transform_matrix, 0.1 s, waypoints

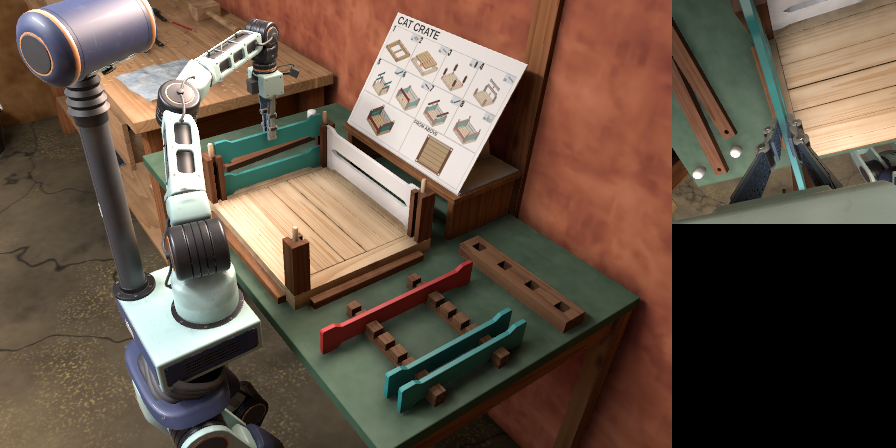R 441 470 206, 0 -1 -100, -1 -100 1, 10. Base. Camera -269 -923 1001, 45 67 -58, 83 -56 0
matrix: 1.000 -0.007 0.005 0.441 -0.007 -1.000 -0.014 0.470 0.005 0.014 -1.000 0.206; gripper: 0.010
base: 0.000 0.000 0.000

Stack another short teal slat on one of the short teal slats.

matrix: 1.000 -0.008 0.005 0.441 -0.008 -1.000 -0.022 0.470 0.005 0.022 -1.000 0.174; gripper: 0.000
